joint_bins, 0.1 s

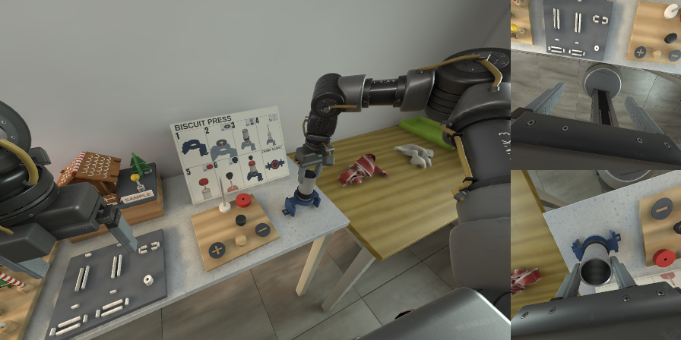R joints 116 42 -121 98 -74 17 141, 536 -355 999, 0 0 -100, -5 100 0, 52. L joints 142 29 -105 137 -62 39 -158, 343 173 1154, 0 0 -100, 0 -100 0, 110. Torso joints 733. Base. Camera 131 -28 1439, 73 -24 -64, -31 -95 0

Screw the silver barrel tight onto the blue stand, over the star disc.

129 128 125 129 130 128 139 146 128 128 128 129 128 127 129 255 129 128 128 128
